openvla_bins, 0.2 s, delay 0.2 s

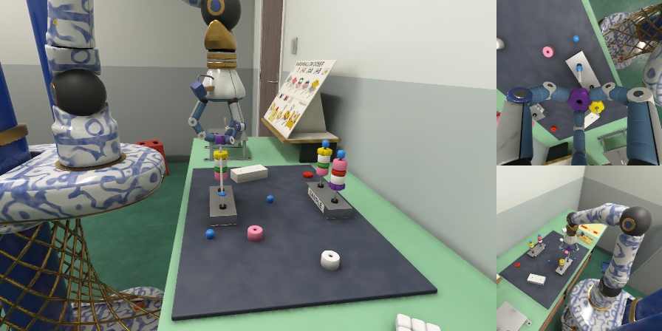R -54 -51 587, -2 94 35, -61 -28 74, 32, tips 0 -24 132, 21 12 132, -21 12 132. Base. Camera 353, 2 -94 -35

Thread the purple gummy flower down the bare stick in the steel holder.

125 140 128 128 127 128 31 128 128 128 128 128 128 128 128 128 128 128 128
